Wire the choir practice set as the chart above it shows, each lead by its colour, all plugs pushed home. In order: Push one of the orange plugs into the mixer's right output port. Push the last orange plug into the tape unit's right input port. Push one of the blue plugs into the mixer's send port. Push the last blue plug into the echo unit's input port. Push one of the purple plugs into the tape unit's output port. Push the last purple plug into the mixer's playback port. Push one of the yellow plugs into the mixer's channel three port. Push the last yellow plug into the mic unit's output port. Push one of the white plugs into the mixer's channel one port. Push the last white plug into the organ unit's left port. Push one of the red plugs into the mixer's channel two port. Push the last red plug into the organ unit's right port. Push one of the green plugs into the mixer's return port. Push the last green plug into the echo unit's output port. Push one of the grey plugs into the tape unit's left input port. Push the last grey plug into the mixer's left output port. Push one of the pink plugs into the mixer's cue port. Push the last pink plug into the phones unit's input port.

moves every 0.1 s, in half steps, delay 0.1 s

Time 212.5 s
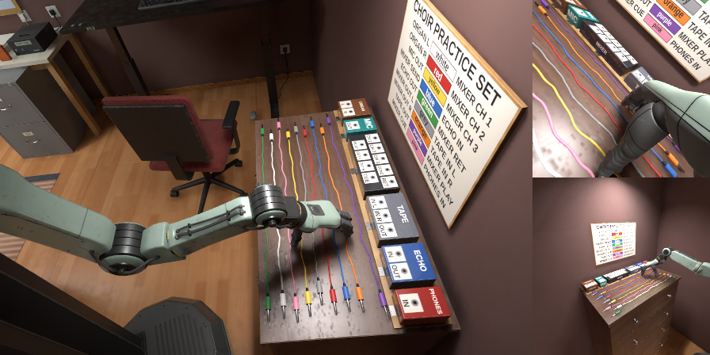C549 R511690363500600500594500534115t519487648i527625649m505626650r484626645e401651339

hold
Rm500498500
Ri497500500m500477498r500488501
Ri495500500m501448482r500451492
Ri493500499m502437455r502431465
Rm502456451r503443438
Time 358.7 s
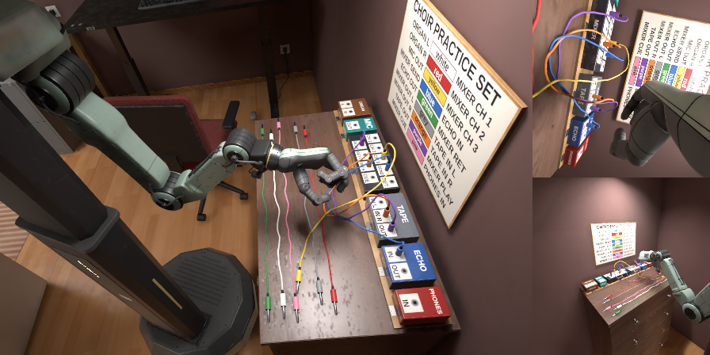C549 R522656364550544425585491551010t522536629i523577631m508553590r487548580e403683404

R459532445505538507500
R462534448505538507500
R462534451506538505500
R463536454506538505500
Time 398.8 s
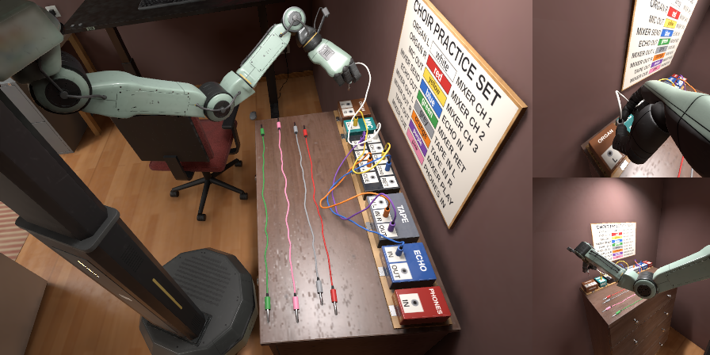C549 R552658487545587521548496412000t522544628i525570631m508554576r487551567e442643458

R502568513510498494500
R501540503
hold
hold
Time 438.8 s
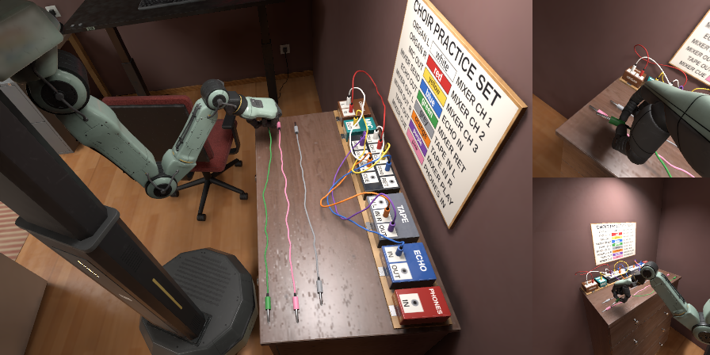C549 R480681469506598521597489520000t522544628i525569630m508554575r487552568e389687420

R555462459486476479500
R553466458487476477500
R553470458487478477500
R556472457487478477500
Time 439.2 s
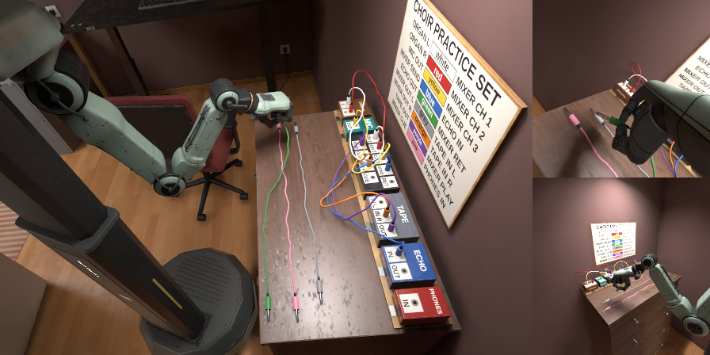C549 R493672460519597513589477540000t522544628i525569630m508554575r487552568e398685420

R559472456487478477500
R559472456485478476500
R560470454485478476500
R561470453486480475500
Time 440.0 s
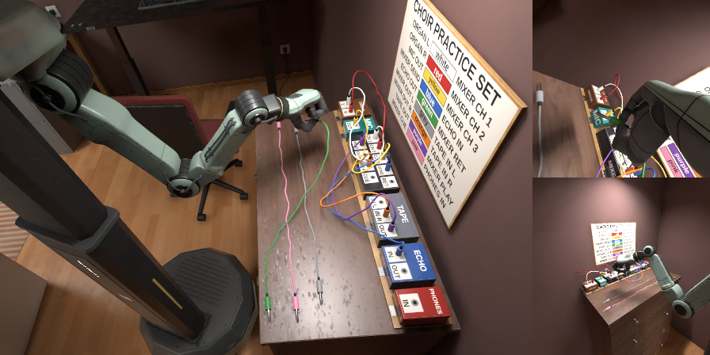C549 R522659439551586504559462572000t522544628i525569630m508554575r487552568e414679412

R559466452485482476500
R559464452485482476500
R557462451485482476500
R555464450485482476500
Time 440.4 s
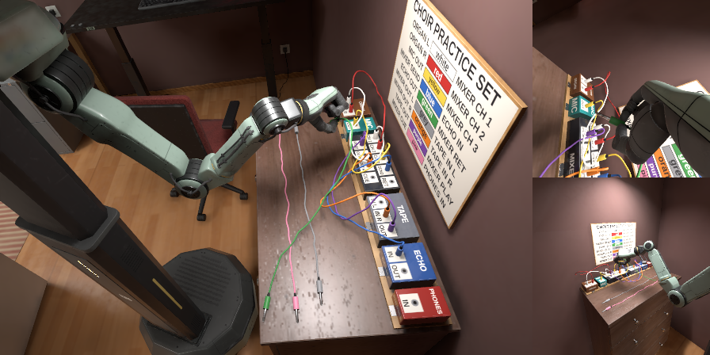C549 R536650428565576503540462584000t522544628i525569630m508554575r487552568e424673406

R552466453485482476500
R549468453485484476500
R547474457485484476500
R544480460486484479500
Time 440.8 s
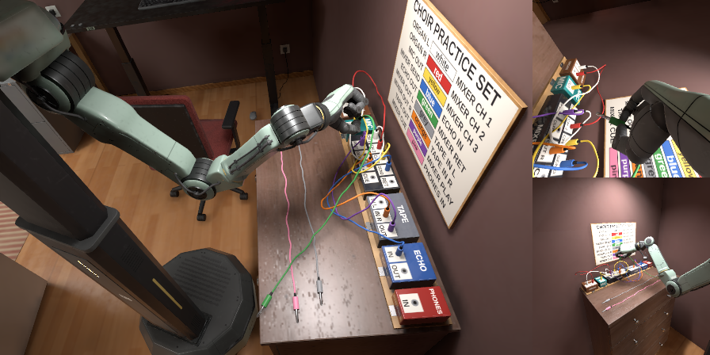C549 R548643417577564505521467592000t522544628i525569630m508554575r487552568e433666399

R541488460486486479500
R537494463486486479500
R534502466486488479500
R531508471488490480500
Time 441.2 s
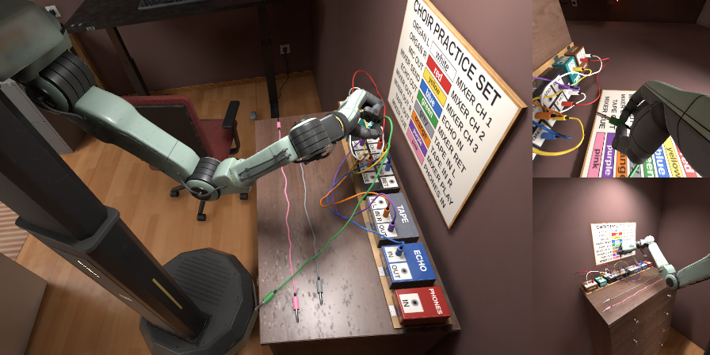C549 R558640409585551508506475597000t522544628i525569630m508554575r487552568e439660393

R527516474487490482500
R525524474487490482500
R523532478489490483500
R522536480489492483500
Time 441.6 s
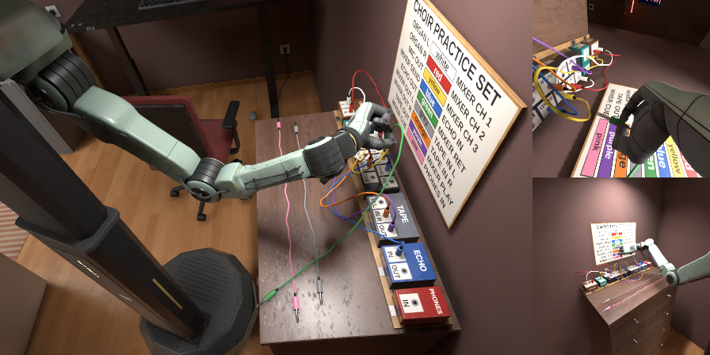C549 R564644403591539511495484599000t522544628i525569630m508554575r487552568e441657390

R518540482489492483500
R515546483490492484500
R515552485490494486500
R512558486491494486500
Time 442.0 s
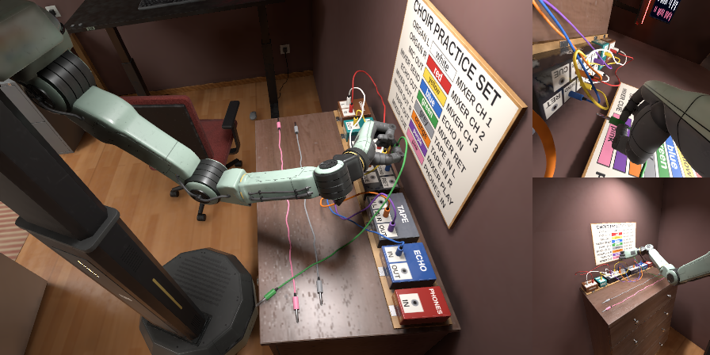C549 R568653399595528515487493599000t522544628i525569630m508554575r487552568e441656388

R507558490494496490500
R505552496t503520489i504480488
R501530498498500499500
hold
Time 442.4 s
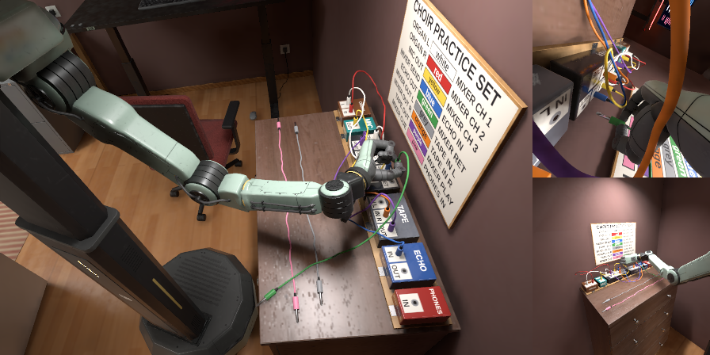C549 R570665398596523516484498599000t522544628i524569631m508554575r487552568e441656387

hold
R499500502
hold
hold
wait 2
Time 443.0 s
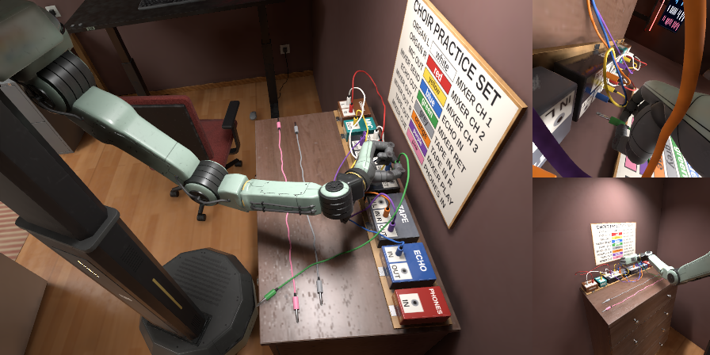C549 R570665398596523516484498599000t522544628i524568631m508554575r487552568e441657387

R500506500
R500512500
R500516500
R498518499501500503500
R498518499
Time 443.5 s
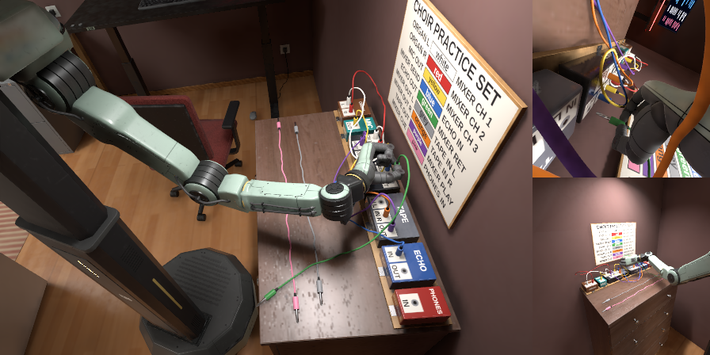C549 R570667398596523516484498599000t522544628i524568631m508554575r487552568e441657387

R500518500
R502518501
R502516501
R504512502
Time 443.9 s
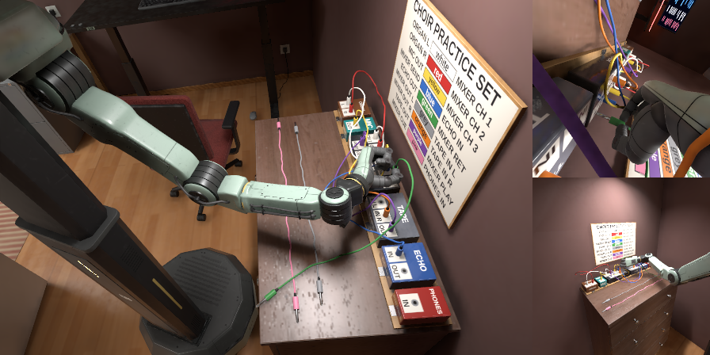C549 R570670398596524516484497599000t522544628i524568631m508554575r487552568e441657387

R504510502
R503508504
hold
hold
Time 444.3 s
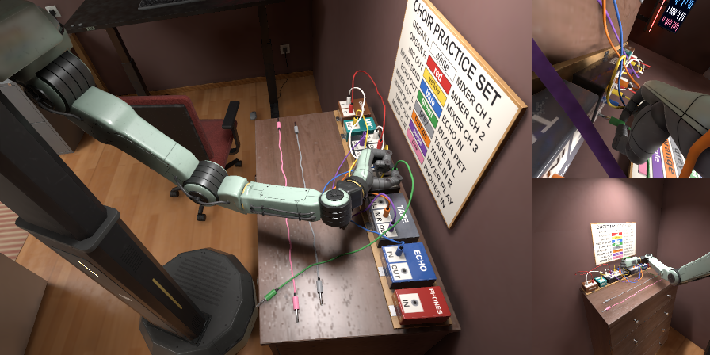C549 R570672397596524517484497599000t522544628i524568631m508554575r487552568e441657387

hold
R504508502
R504512502
R504514502
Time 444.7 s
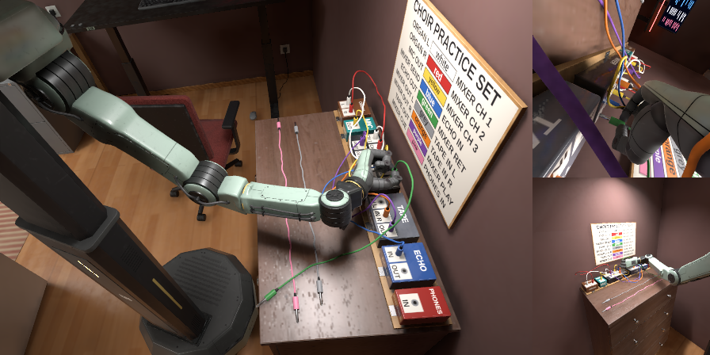C549 R570672398596524517484497599000t522544628i524568631m508554575r487552568e441657387

R504514502
R504514502
R505516503
R505518503
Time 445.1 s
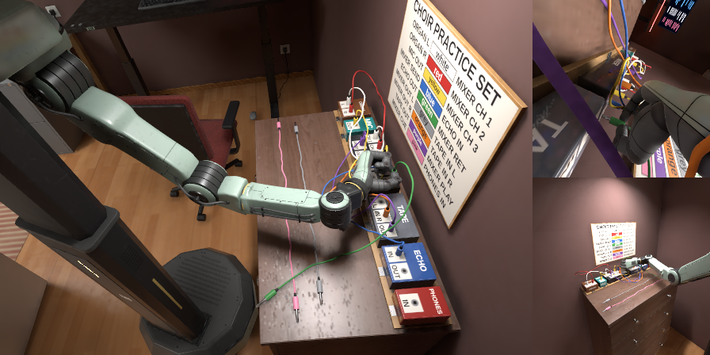C549 R570673397596524517484497599000t522544628i524568631m508554575r487552568e441657387

R504520502
R504518502
R503520504
R503524504
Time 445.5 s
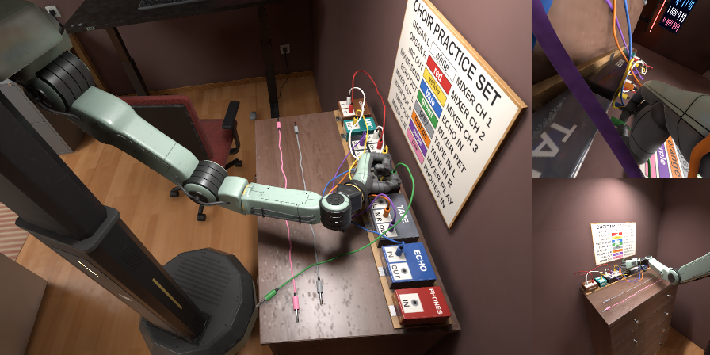C549 R570675397596524517484497599000t522544628i524569631m508554575r487552568e441656387

R504526502
R504530502
R503532504
R503530504
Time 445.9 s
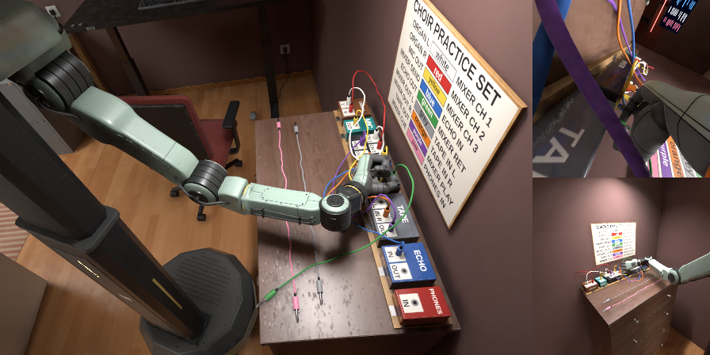C549 R570677398596524516484497599000t521544628i524569631m508554575r487552568e441656387

R501526503
R501526503
R503530504
hold
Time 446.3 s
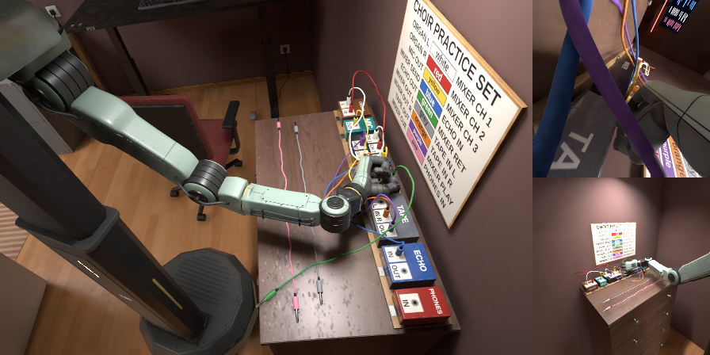C549 R570679398596523516484497599000t520544628i524569631m508554575r487552568e441656387

hold
R503520504t506520489
R503512504t505514493i503486492m500500503r500499502
R503506504t504502498i501498497m500499507r500497508
R502502501t503493501i499507499m500499512r500498508
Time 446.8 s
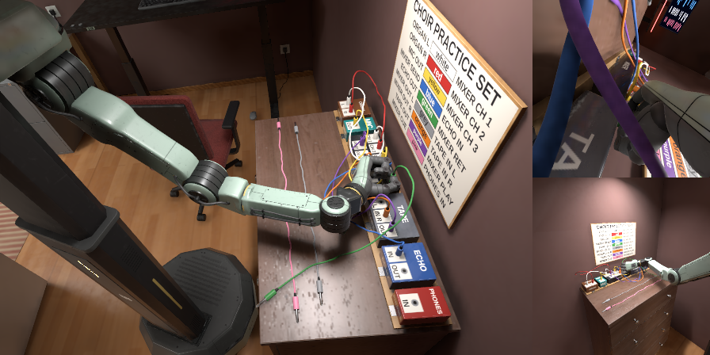C549 R570679398596524516484497599000t519544628i525569631m508554576r487552568e441656387

R502502501t502492502i498508500m500499510r500499507
R502498501t501492502i498508501m500500507r500499505
R499494502t500497500i499505501
R495490502i499505501
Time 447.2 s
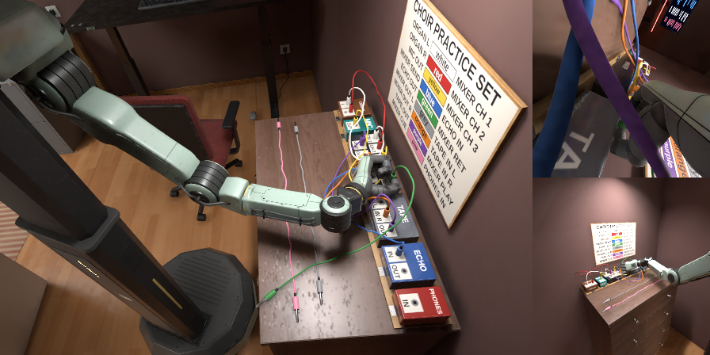C549 R570679398596524516484497599008t522536629i524575630m508552589r487549578e441657387

R486486502
R477478497
R469466495i500501500
R464454495
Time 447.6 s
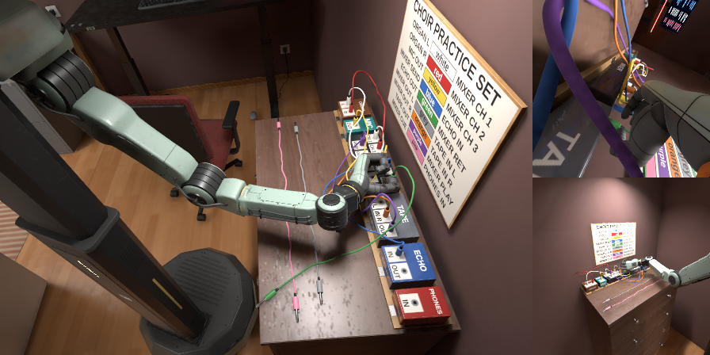C549 R567676397596524516484498599011t522536629i523579631m508552590r487548579e438660387

R469450495500502500500i500498500
R478448491499504502500i500497500
R483442485498510504500
R483436476497518505500
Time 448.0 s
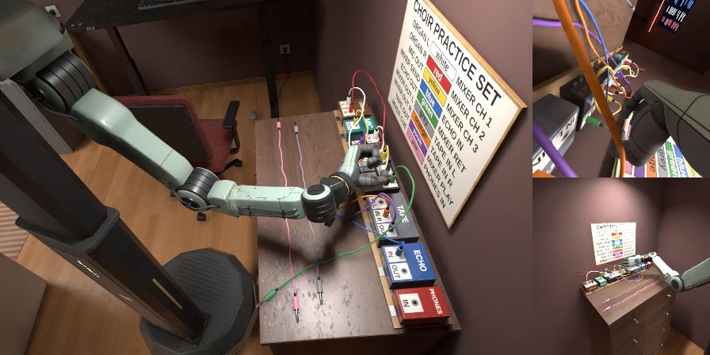C549 R560665396596525514486498599010t522536629i523578631m508552590r487548579e433664388

R483442471498524508500
R485452468497528510500
R487462464497530510500
R486468461498534508500
